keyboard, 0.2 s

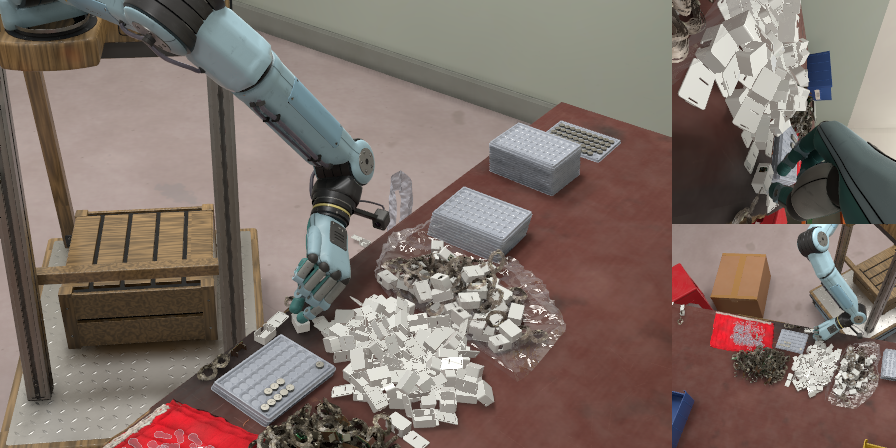R -40 870 1060, -58 73 -36, 40 -13 -91, 0, tips 15 38 124, 15 63 125, 7 43 69, -10 40 61, -22 40 56. Camera 901, 1 56 83, 100 -1 0

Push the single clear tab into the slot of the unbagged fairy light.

> r1 i1 l1 z7 thumb 0 -4 0 index 0 2 0 middle 0 0 2 ring 0 0 1 little 0 -1 1
